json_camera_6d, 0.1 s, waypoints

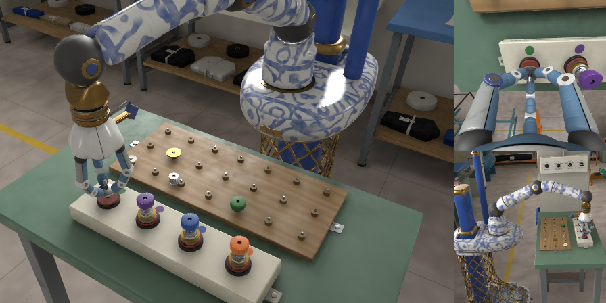R -227 61 785, -3 78 62, 46 56 -69, 17, tips 0 -16 147, 15 9 147, -14 8 147. Base. Camera 1498, 2 -79 -62
{"arm": {"position": [-0.227, 0.061, 0.785], "rotation": [0.886, -0.267, 0.380, 0.464, 0.561, -0.686], "gripper": 0.017, "thumb": [0.000, -0.016, 0.147], "index": [0.015, 0.009, 0.147], "middle": [-0.014, 0.008, 0.147]}, "base": [0.000, 0.000, 0.000]}

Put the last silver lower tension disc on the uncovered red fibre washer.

{"arm": {"position": [-0.227, 0.073, 0.794], "rotation": [0.890, -0.261, 0.375, 0.455, 0.563, -0.690], "gripper": 0.003, "thumb": [0.000, 0.000, 0.139], "index": [-0.006, -0.003, 0.134], "middle": [0.007, -0.004, 0.135]}, "base": [0.000, 0.000, 0.000]}
